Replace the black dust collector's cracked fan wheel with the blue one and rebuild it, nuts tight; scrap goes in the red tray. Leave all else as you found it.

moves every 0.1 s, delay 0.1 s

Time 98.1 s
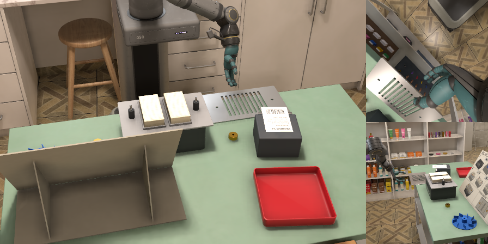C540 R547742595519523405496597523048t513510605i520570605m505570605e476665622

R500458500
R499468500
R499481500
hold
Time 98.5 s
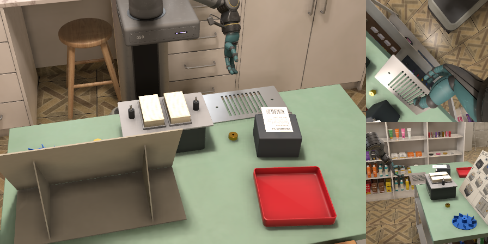C540 R547729596519525405495597524048t513509605i520570605m505570605e473658624

hold
hold
hold
B503499500
B512497500
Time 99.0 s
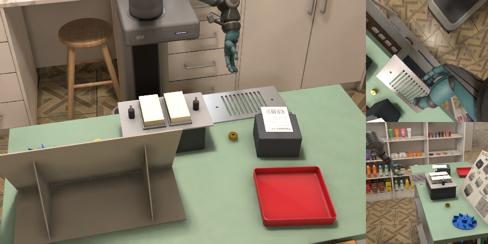C540 R547728596519525405495597524048t513509605i520570605m505570605e472657625

B525494500
B539491500
B549489500
B556488501
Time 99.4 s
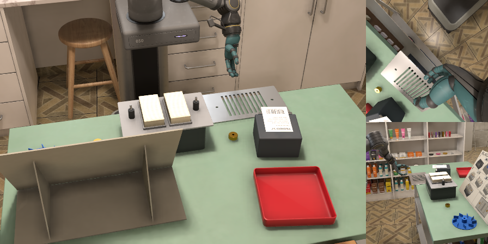C540 R547728587519525405495597524048t513509605i520570605m505570605e472657615

B560487501
B561486500
B559486500
B553488500
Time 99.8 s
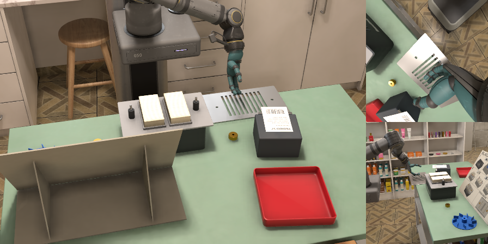C540 R546728561519525405495597524048t513509605i520570605m505570605e472657589

B543490500
B531493500
B518496500
hold
